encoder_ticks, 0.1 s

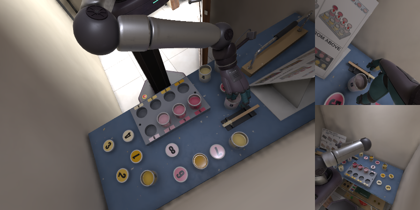R joints 22 90 59 102 41 -63 -76, 542 182 108, 0 -1 -100, 100 -2 0, 88, tips 15 -4 124, 24 99 125, 6 99 125, -10 40 66, -22 39 60. Torso joints 873. Base. Camera 733 -88 697, -47 -2 -88, 43 87 -25
2298,3069,2724,3214,2511,1330,1187,88,15,-4,124,24,99,125,6,99,125,-10,40,66,-22,39,60,873,0,0,2048

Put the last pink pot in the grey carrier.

2296,3085,2732,3204,2501,1323,1180,88,15,-4,124,24,98,125,6,99,125,-10,40,66,-21,39,60,878,0,0,2048
